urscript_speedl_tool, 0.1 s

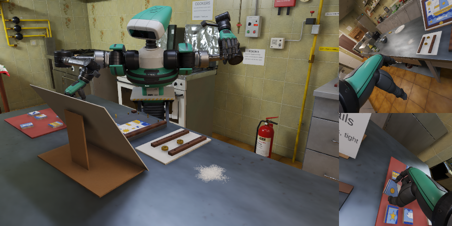R -456 386 1163, -2 100 -2, -80 -2 -60, 30, tips 14 15 124, 15 74 125, 7 45 63, -10 42 56, -22 42 51. L 263 160 1255, 1 99 -16, -3 16 99, 96, tips 15 12 123, 21 -106 124, 4 -106 125, -13 -107 122, -28 -104 102. Base. Camera 468, 0 34 94, 100 1 0

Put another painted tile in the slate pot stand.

speedl(in_tool([0.199, -0.184, -0.001, -0.04, -0.01, -0.13]), a=5) # right
rq_move(215) # right
set_thumb([0.000, 0.000, 0.000]) # right
set_index([0.000, 0.000, 0.000]) # right
set_middle([0.000, 0.000, 0.000]) # right
set_ring([0.000, 0.000, 0.000]) # right
set_little([0.000, 0.000, 0.000]) # right
speedl(in_tool([0.000, 0.000, 0.000, 0.00, 0.00, 0.00]), a=5) # left
rq_move(0) # left
set_thumb([0.000, 0.000, 0.000]) # left
set_index([0.000, 0.000, 0.000]) # left
set_middle([0.000, 0.000, 0.000]) # left
set_ring([0.000, 0.000, 0.000]) # left
set_little([0.000, 0.000, 0.000]) # left
set_base([0.000, 0.000, 0.00])
